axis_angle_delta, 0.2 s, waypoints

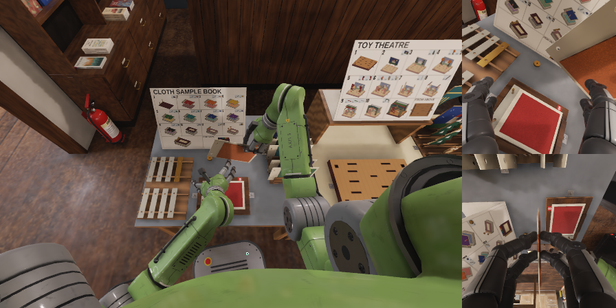R 469 -150 1027, 6 34 -94, -99 16 0, 0, tips 18 -7 146, 18 8 146, -18 8 146, -18 -8 146. L 413 2 945, 73 -1 -68, 25 -92 29, 126, tips 18 81 143, 18 -80 143, -18 -81 143, -18 81 143. Base. Head -10 60. Camera 97 -12 1646, 49 -9 -87, -17 -98 0

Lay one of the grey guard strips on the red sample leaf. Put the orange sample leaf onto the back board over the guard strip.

right position: 0.0 0.0 0.0; rotation: 0.99 -0.02 -0.12 0.1; thumb: 0.0 1.5 -0.8; index: 0.0 -2.0 -1.1; middle: 0.0 -1.6 -0.7; ring: 0.0 1.6 -0.7
left position: 0.6 -1.5 1.4; rotation: -0.67 -0.71 0.22 15.9; thumb: 0.0 0.1 0.0; index: 0.0 0.0 0.0; middle: 0.0 0.0 0.0; ring: 0.0 0.0 0.0
base: 0.0 0.0 0.0
